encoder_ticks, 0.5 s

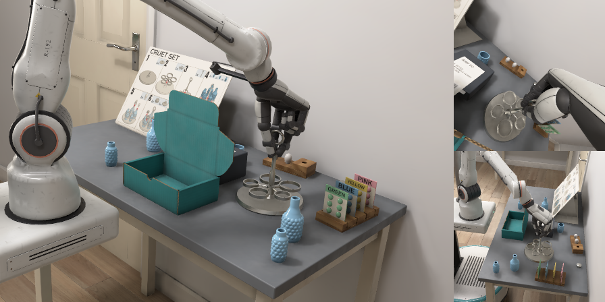R joints 35 2 116 22 37 -69, 546 -255 945, -1 -10 -99, 100 0 -1, 0, tips 21 55 177, 34 70 178, 9 71 177, -14 61 79, -32 59 72. Torso joints 426. Base. Camera -476 -986 1388, 71 62 -35, 68 -73 8
2449,2076,3366,2299,2470,1258,0,21,55,177,34,70,178,9,71,177,-14,61,79,-32,59,72,426,0,0,2048

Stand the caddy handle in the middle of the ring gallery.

2392,2055,3396,2055,2373,1725,0,22,62,175,32,68,178,9,71,177,-14,61,80,-31,59,72,426,0,0,2048
